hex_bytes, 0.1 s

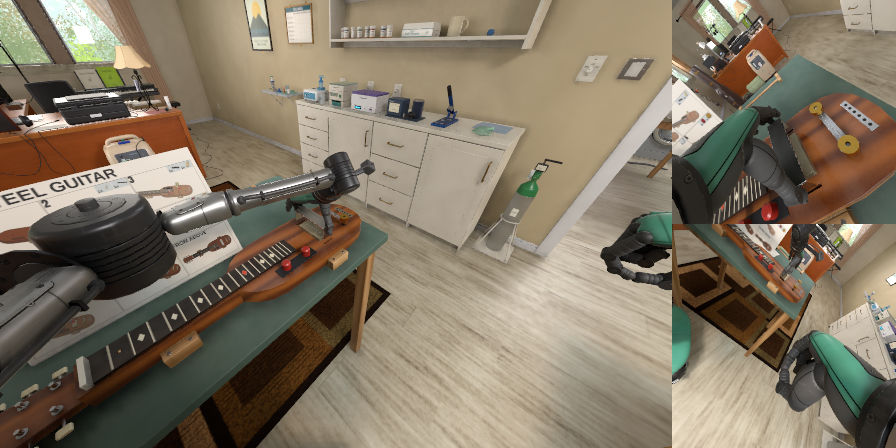R 440 278 214, -1 100 1, -78 -2 63, 0, tips 17 40 106, 19 52 108, 7 44 68, -10 41 60, -22 40 54. L -61 369 488, -7 99 9, 66 11 -74, 96, tips 16 18 119, 22 -119 118, 4 -112 123, -15 -122 114, -28 -103 103. Base. Head 0 30. Camera 1286, 0 62 78, 100 0 0

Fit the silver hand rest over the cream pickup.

800800800800800800FFF8008008008008008008008008008008008008008008007FA800813800800800000800800800800800800800800800800800800800800800800800800800800
